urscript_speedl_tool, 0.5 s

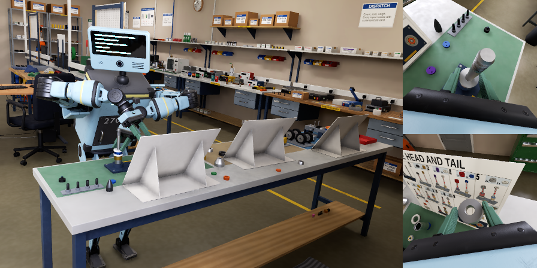R -214 386 1370, 64 72 -26, -38 0 -93, 55. L -366 507 1557, -36 73 -58, -85 1 53, 43. Base. Camera 1438, 2 25 97, 100 -9 0

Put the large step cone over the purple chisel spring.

speedl(in_tool([0.000, 0.000, 0.000, 0.00, 0.00, 0.00]), a=5) # right
rq_move(151) # right
speedl(in_tool([0.001, -0.001, -0.015, -0.01, 0.00, 0.00]), a=5) # left
rq_move(117) # left
set_base([0.000, 0.000, 0.000])
